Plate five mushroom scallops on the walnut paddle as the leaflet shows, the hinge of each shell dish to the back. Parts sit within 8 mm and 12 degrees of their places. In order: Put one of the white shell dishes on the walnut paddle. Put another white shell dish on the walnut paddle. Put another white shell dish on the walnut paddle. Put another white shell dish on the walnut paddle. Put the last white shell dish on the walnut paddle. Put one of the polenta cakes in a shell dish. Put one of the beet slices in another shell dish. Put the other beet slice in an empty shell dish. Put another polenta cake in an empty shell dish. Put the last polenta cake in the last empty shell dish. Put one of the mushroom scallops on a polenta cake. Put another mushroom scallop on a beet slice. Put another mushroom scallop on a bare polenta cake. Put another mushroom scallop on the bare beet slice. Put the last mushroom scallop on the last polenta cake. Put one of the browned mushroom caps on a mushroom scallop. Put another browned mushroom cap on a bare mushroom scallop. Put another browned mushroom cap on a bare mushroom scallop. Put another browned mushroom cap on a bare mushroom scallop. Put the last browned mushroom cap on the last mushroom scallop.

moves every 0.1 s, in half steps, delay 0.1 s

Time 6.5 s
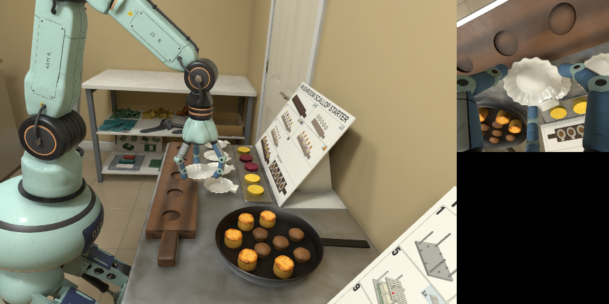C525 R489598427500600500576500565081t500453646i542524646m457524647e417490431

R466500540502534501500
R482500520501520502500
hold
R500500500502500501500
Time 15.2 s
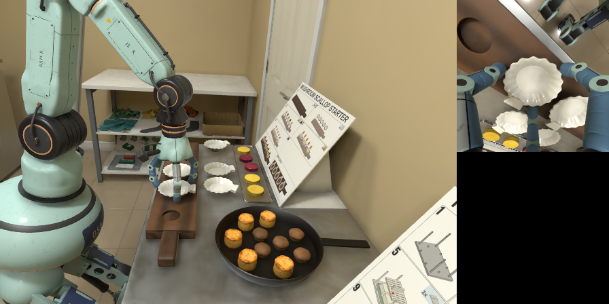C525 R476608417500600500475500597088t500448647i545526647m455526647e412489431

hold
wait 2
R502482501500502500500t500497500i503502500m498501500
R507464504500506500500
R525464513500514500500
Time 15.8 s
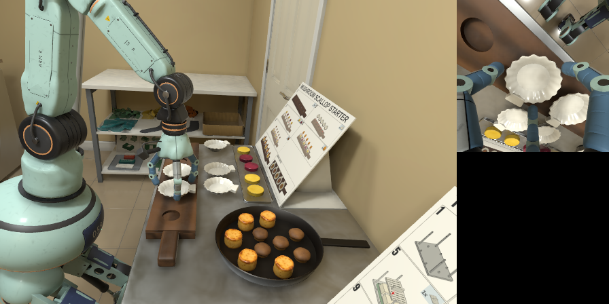C525 R476605417500600500476500597093t500446647i547527647m453527647e411489432

R547476523500522500500m499501500
R571490534500528500500
R584502540500530500500
R586510542502532501500
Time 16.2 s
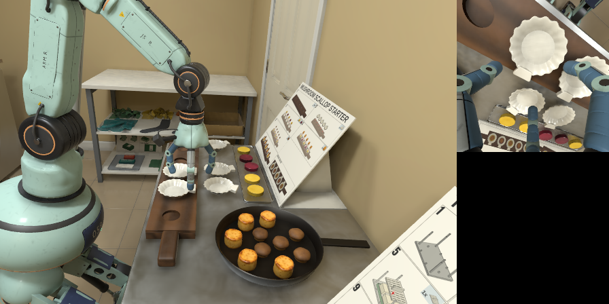C525 R488601423500600499494501600096t500444647i549528647m452528647e415489431

R580514541502532499500
R559516529501526498500
R538516519501522498500
R518510509
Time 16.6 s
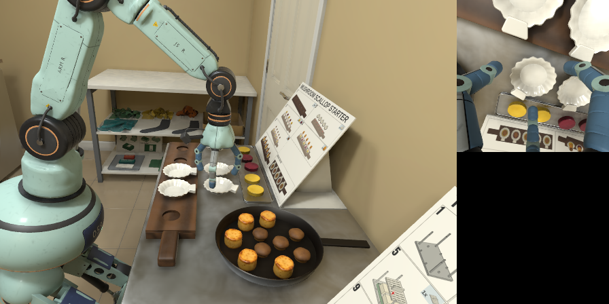C525 R503604431500600500515500599096t500444647i549528647m452528647e430494431

hold
hold
R498500499500500500500
hold
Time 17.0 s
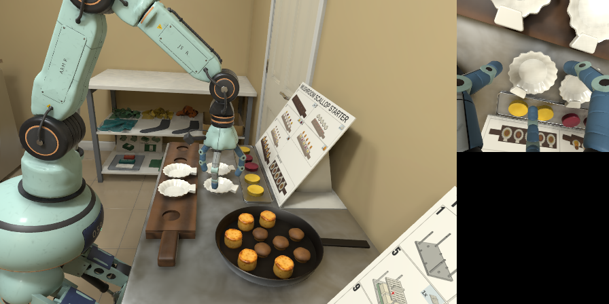C525 R505605431500600500519500598096t500444647i549528647m452528647e432495431

R500504500
R500518500
R500534500
R500534500
R500528500
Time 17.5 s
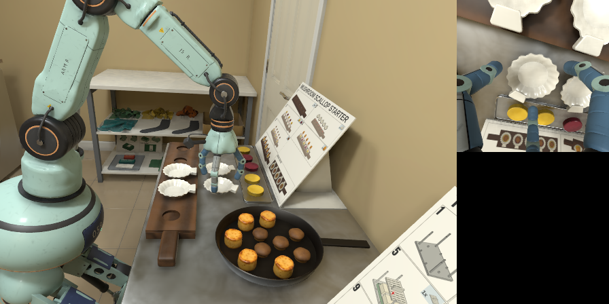C525 R505609431500600500519500598096t500444647i549528647m452528647e434496431

hold
R500504500
hold
Rt500512500i490494500m510494500
hold
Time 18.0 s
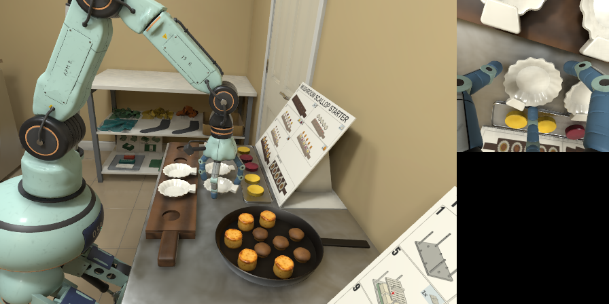C525 R505612431500600500519500598096t500444647i549528647m452528647e436497431

Rt500511500i490494500m510494500
Rt500500499i499500500m501499500
Rt500503499i495497499m505497499
Rt500504499i494496499m506496499
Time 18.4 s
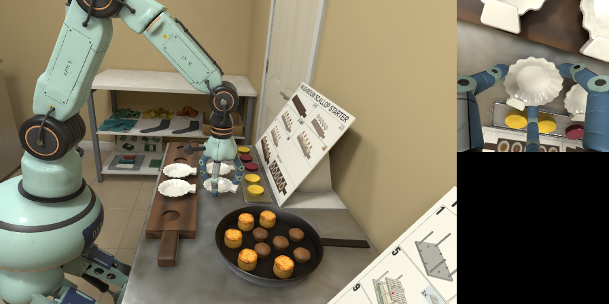C525 R505612431500600500519500598081t500452647i542524647m458524647e436497431

Rt500505500
hold
hold
R498478499
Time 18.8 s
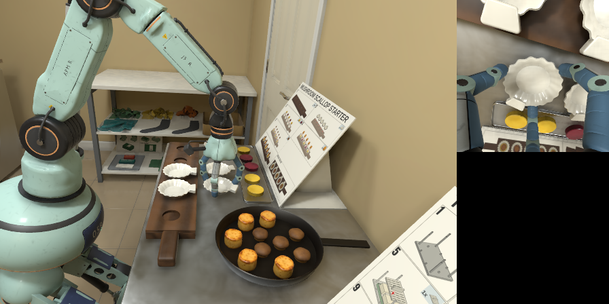C525 R505612431500600500519500598080t500452647i542524646m458524647e436497431

R496454493500498500500
R483444472500490500500
R468448450500482500500
R453462429500476500500
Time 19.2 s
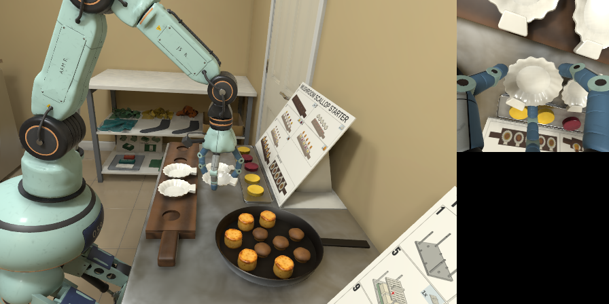C525 R503605429500600500515500599080t500452647i542524646m458524647e430494431

R444478416500472500500
R443490412499472502500
R448496417498474501500
R460498435498480499500
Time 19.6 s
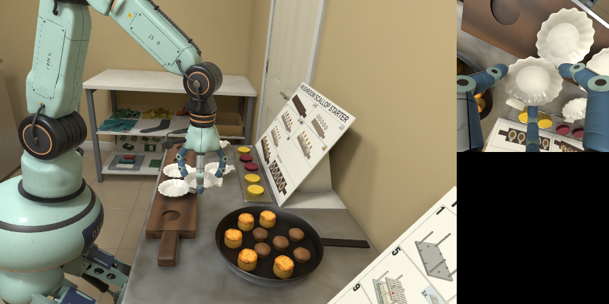C525 R492599411501600501496499600080t500452647i542524646m458524647e420491429

R472498457498486501500
R486500477498492501500
hold
hold
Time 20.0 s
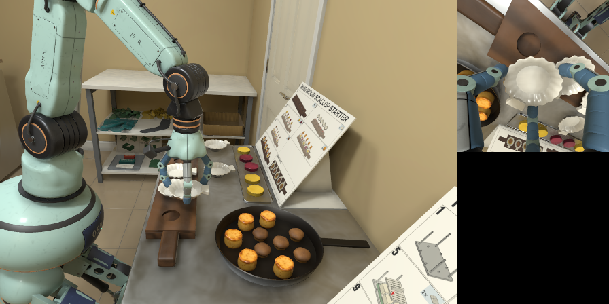C525 R485598401501600500484500599080t500452647i542524646m458524647e417490429

hold
R484504483
R470508465
R465520461
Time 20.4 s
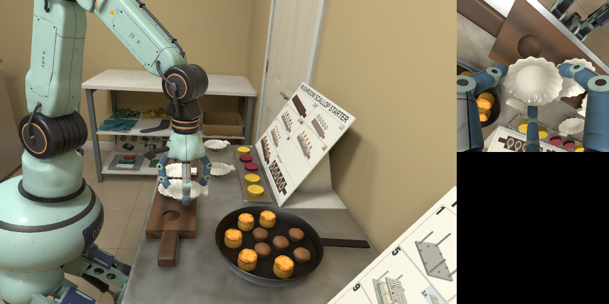C525 R485599401500600500484500599080t500452647i542524646m458524647e417490430

R470530467
R483530481
R493524494
R500518500500498500500
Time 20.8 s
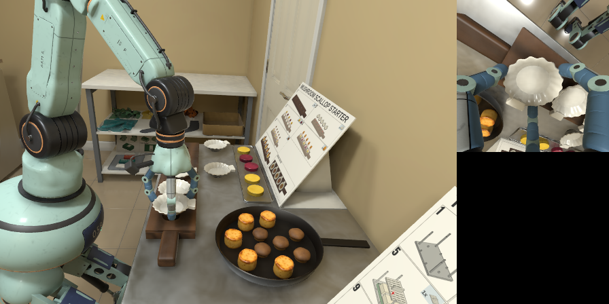C525 R478604393501600500484500599080t500452647i542524646m458524647e418490428

R500516500t500504500i496498500m504498500
R500510500t500501500i499499500m501499500
Rt500499500i501501500m499501500
Rt500497500i503502500m497502500
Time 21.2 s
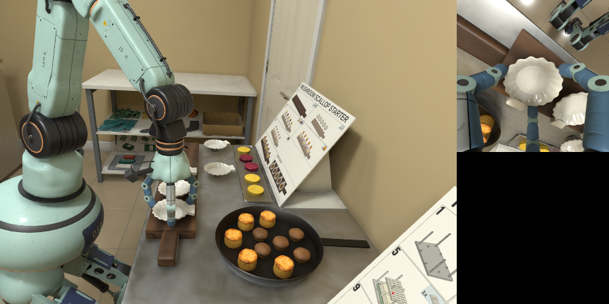C525 R478608393501600500483500599081t500452647i542524647m458524647e420491427

Rt500495500i504502500m496502500
hold
Ri502501500
hold
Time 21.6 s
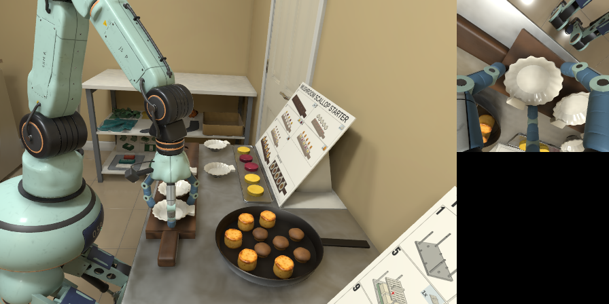C525 R478608393501600500483500599089t500448647i546526647m454526647e420491427

hold
hold
R499484502500506500500t500497500i502502500m498502500
R502470507500512500500
R508472523500520500500
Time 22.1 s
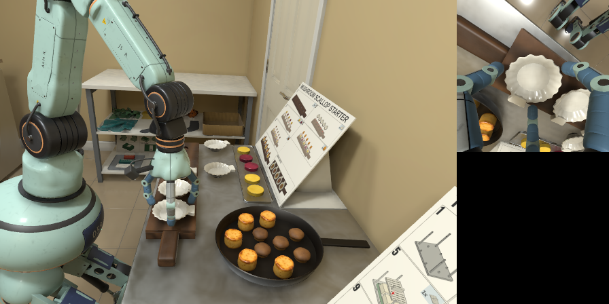C525 R478605393501600500486500599093t500445647i547527647m453527647e419490428

R517482542500528500500
R526490563500532500500
R531494577502534501500
R533498582502534501500
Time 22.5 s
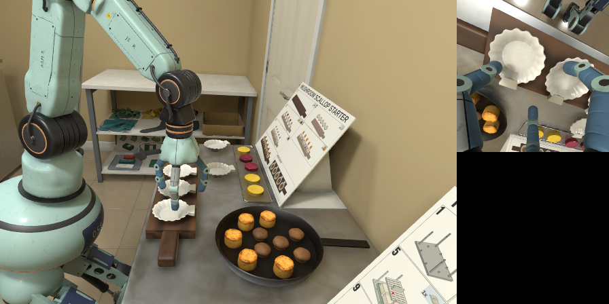C525 R482602404501600499508501600095t500444647i548528647m452528647e416490430

R533502584502534501500
R535502584502536501500
R533502584500534500500
R532504586501534498500
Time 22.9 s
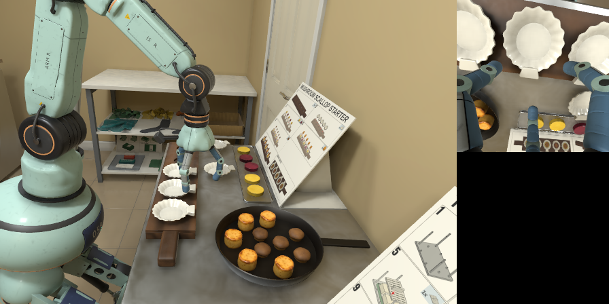C525 R490602422500600499534501594095t500444647i548528647m452528647e418490431

R535504584502534499500
R533504584502534499500
R533504582502534499500
R532504579502536501500
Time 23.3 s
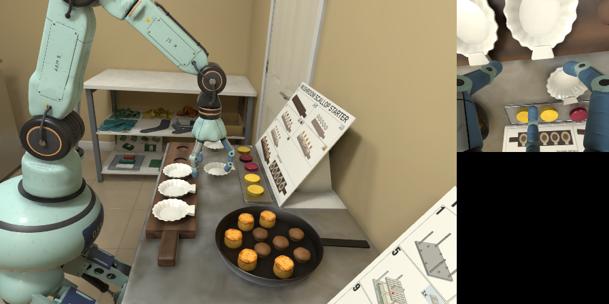C525 R497602441500600499557500582095t500444647i548528647m452528647e424492432

R528508570502536501500
R521510551502534499500
R514510533502530499500
R506508516500520500500
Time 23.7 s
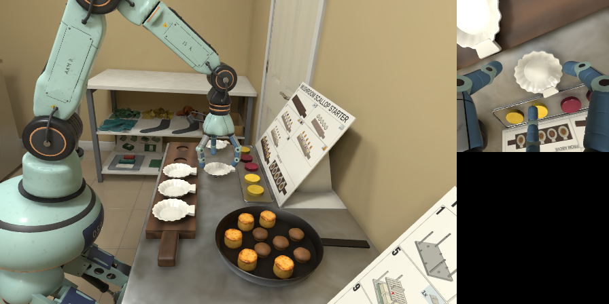C525 R502604454500600500574500567095t500444647i548528647m452528647e431495436

hold
R500500500
hold
R500502500
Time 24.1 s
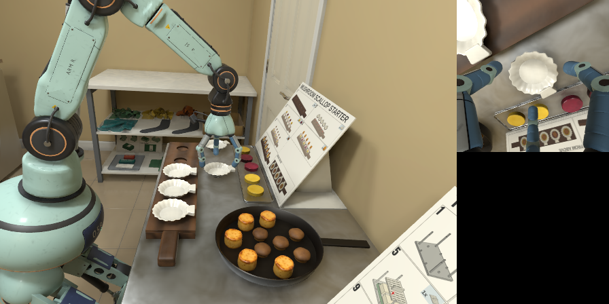C525 R503605456500600499580500560095t500444647i548528647m452528647e433496437

R500518500
R500534500
R500536500
R500526500
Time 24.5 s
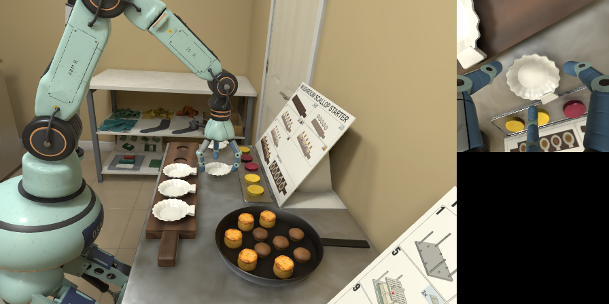C525 R503610456500600500580500560095t500444647i548528647m452528647e435496437

R498514499
hold
hold
Rt500507500i495497500m505497500
Rt500513500i490494500m510494500
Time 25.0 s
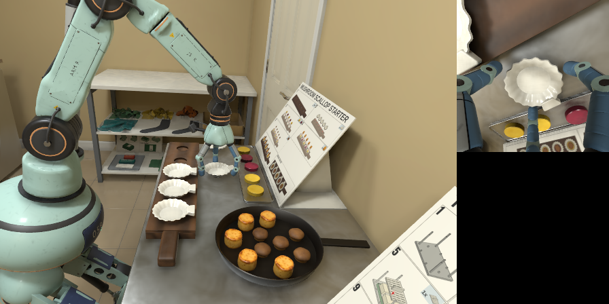C525 R503612456500600500580500560095t500444647i548528647m452528647e436497438

Ri490494500m510494500
Rt500511500i490494500m510494500
Rt500501500i497498500m503498500
Rt500504499i494496499m506496499
hold
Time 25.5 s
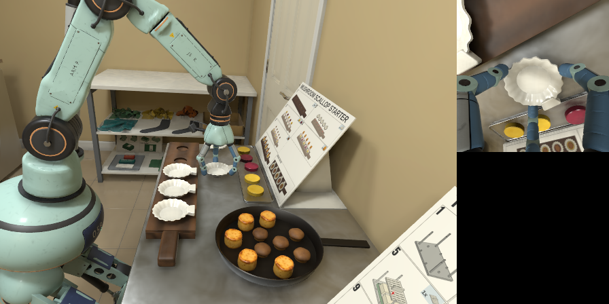C525 R503612456500600500580500560081t500452647i542525647m458524647e436497438

hold
R500480500m506497499
R495458503501502498500
R475448508501508498500
R451448511500512500500
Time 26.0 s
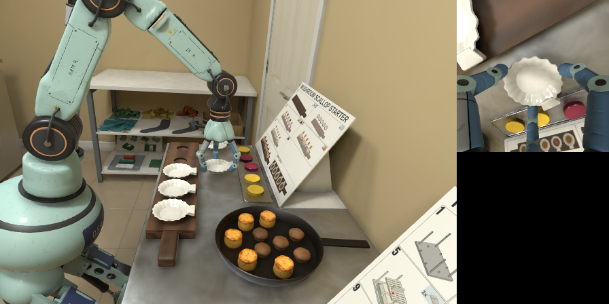C525 R503608456501600500580500560081t500452647i542524647m458524647e433496437

R431458516500516500500
R422474520499518502500
R435486517501516502500
R456494511502510501500
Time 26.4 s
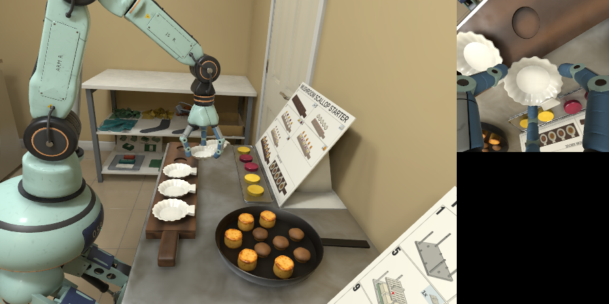C525 R489599460501600500587499550081t500452647i542524647m458524647e419491434

R478498504500506500500
R493500502499502502500
hold
hold
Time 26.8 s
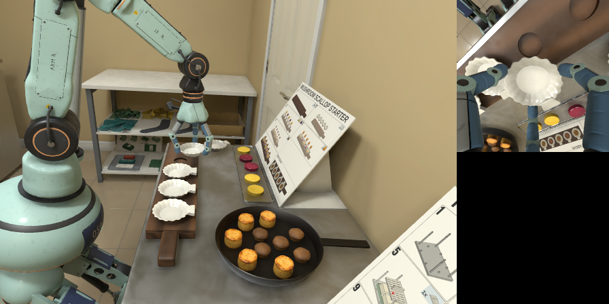C525 R483598461501600500589499545081t500452647i542524647m458524647e415489432

R479504509
R457508519
R452520522
R459530520
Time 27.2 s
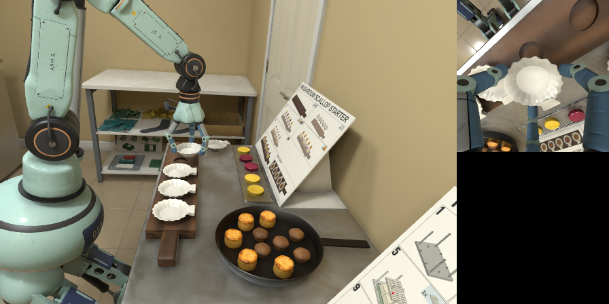C525 R478599463500600500589500545081t500452647i542524647m458524647e413489432

R478528513
R493522504
R498520499
R501518498t500503500i495498500m504498500
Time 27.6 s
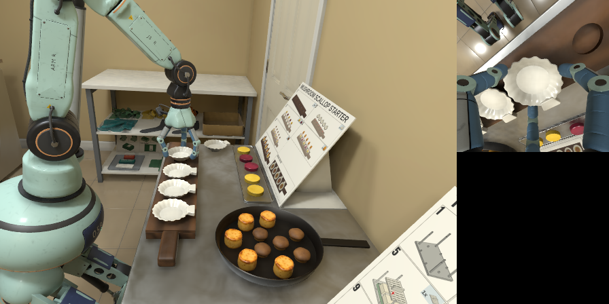C525 R473605466500600500589500545081t500452647i542524647m458524647e413489432

R500510500t500501500i498499500m501499500
Rt500499500i501501500m499501500
Rt500497500i503501500m497502500
Rt500495500i504502500m496502500
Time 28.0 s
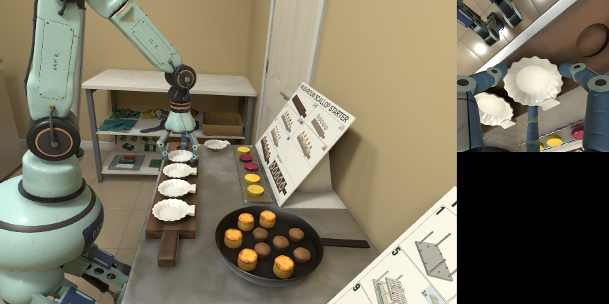C525 R472608466500600500589500545082t500452647i543525647m457525647e415489433

Rt500496500
Rt500497500m498501500
hold
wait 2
R501484502t500497500i502501500m498501500
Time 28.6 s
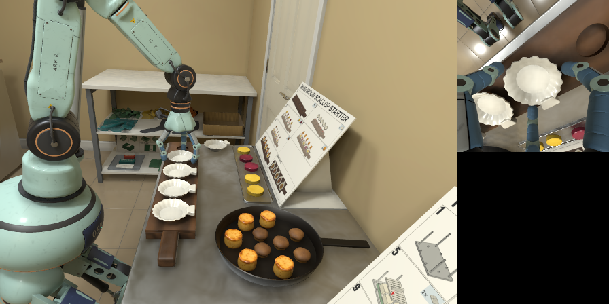C525 R472608466500600500589500545091t500447647i546527647m454527647e415489433

R506470508500498500500
R519472528500492500500
R536486549500486500500i501501500m499501500
R549496570500478500500
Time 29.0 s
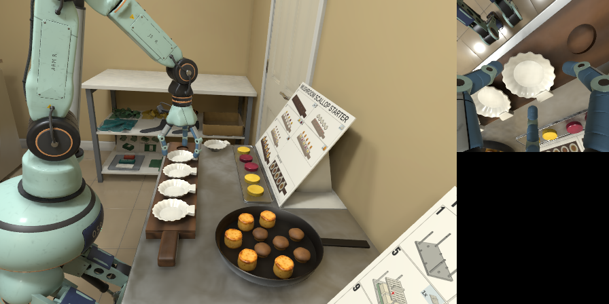C525 R474603469500600500588500548095t500444647i548527647m452527647e414489432

R556502582500474500500
R559506587500470500500
R559510587502470501500
R558510584502472499500
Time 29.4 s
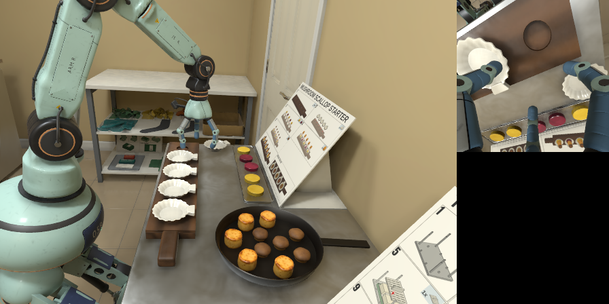C525 R486603486500600499577501564096t500444647i548528647m452528647e428494442

R553508577501474498500
R543506562501480498500
R528504541502488499500
R513502520502494499500
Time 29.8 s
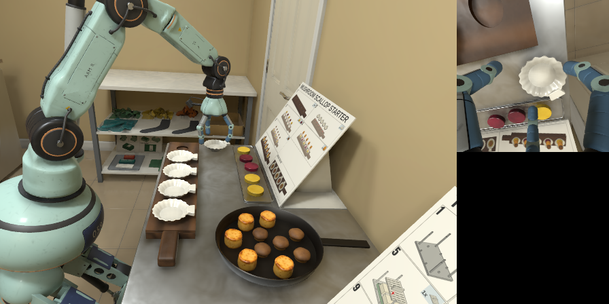C525 R498605502500600499564501577096t500444647i548528647m452528647e439502453

hold
hold
hold
R501518498
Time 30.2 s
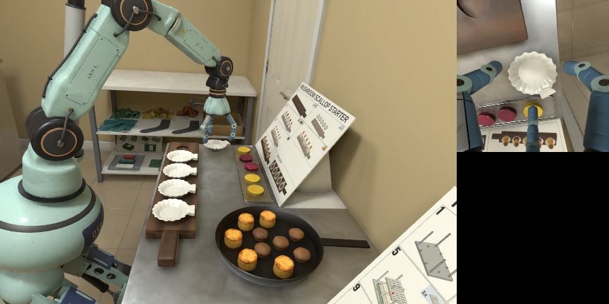C525 R499605505500600500562500579096t500444647i548528647m452528647e440503455

R501534498
R500536500
R500528500
R500514500
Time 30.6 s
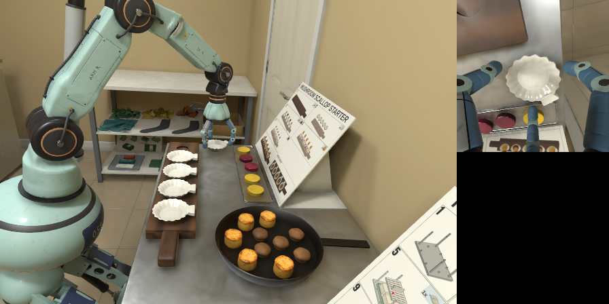C525 R500610505500600500562500579096t500444647i548528647m452528647e442504456

R500504500
hold
Rt500512500i490494500m510494500
hold
Rt500511500i490494500m510494500
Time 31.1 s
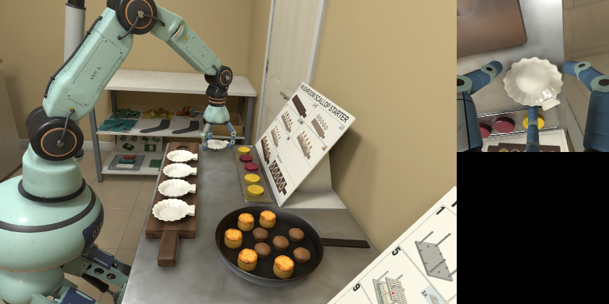C525 R500612505501600500562499579093t500446647i547527647m453527647e443505456

Rt500500499i499500500m501500500
Rt500503499i495497499m505497499
Rt500504499i493496499m507496499
hold
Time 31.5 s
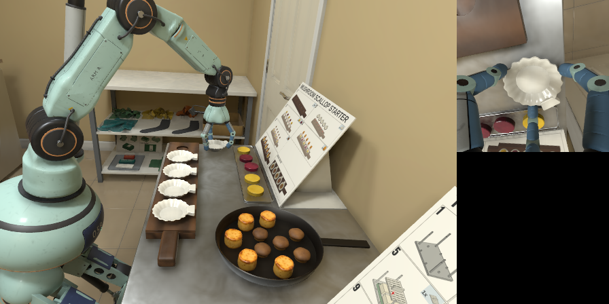C525 R500612505501600500562499579082t500452647i543525647m457525647e443505456

Ri494497499m506497499
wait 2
R498478499500506500500t500505500
R495456495500512500500
R479444480500522500500
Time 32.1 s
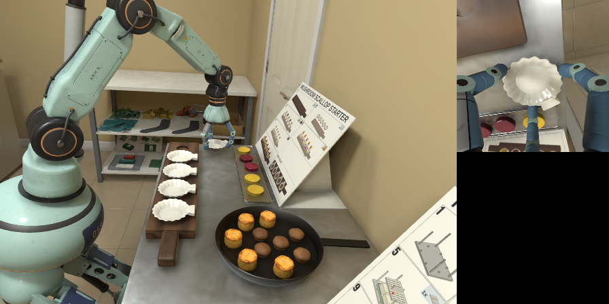C525 R499611505500600500563500578080t500452646i542524646m458524646e442504456

R458446464500530500500
R441460451500532500500
R433476442499534502500
R445488452499534502500
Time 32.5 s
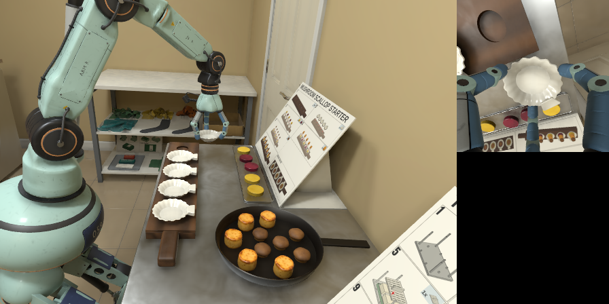C525 R491600498501600501577499563080t500452647i542524646m458524646e432497448

R461496467499532502500
R481500485499520502500
hold
R500500500
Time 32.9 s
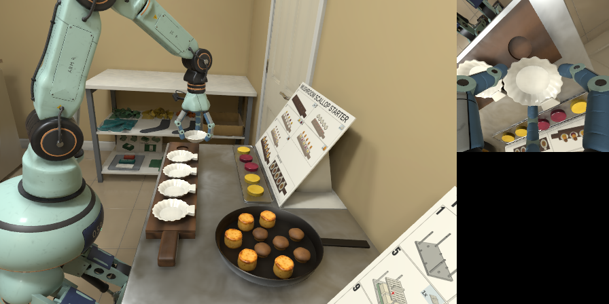C525 R482598490500600501589499545080t500452647i542524646m458524646e424493441

hold
R496500501
R477502502
R456508502500498500500
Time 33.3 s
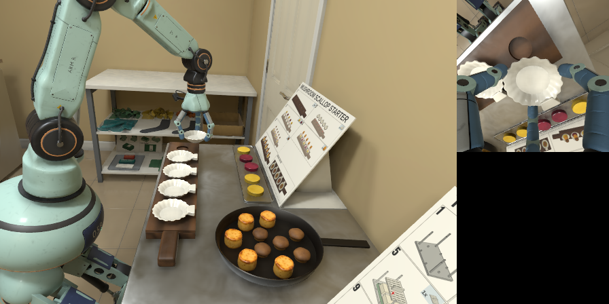C525 R482598490500600500589500545080t500452647i542524646m458524646e424493441

R449520503
R456530502
R473530501
R490522499
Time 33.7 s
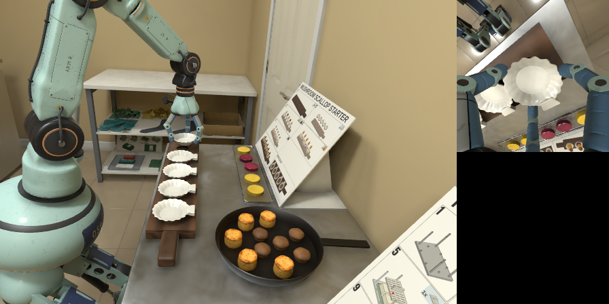C525 R472603490500600500589500546080t500452647i542524646m458524646e421491439

R500518500
R502518501t500503500i496497500m504497500
R500512500t500501500i499499500m501499500
Rt500499500i501501500m499501500
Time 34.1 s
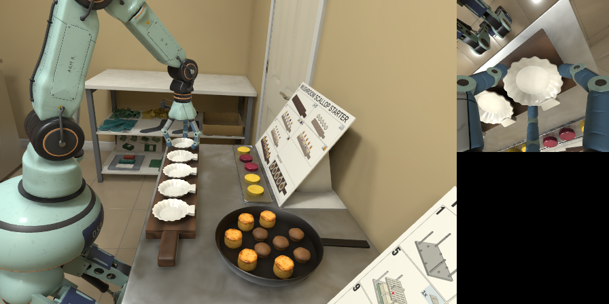C525 R471607491500600500589500546081t500452647i542524646m458524646e423492441

Rt500497500i503502500m497502500
Rt500495500i504502500m496502500
Rt500496500i503502500m497502500
hold
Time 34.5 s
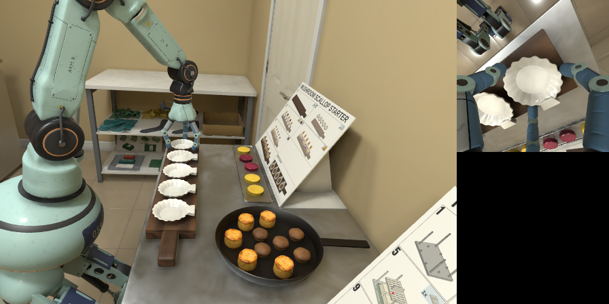C525 R471608490500600500589500546085t500450647i544525647m456525647e423492441

hold
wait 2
R502482501
R508464502500498500500t500506500i495497500m505497500
R529466506500494500500t500512500i490494500m510494500
